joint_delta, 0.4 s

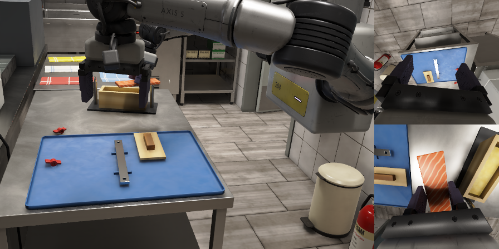R joints 96 77 -96 117 -97 72 28, 476 -390 1019, 31 8 -95, 24 -97 -1, 49. L joints 119 39 -109 80 112 -93 110, 592 269 1179, 1 -2 -100, 95 -31 1, 94. Torso joints 320. Base. Camera 633 960 1415, -23 -89 -39, -97 23 6

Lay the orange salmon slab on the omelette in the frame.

R485525521367489515527497 L500500500499500500500500 B500500500
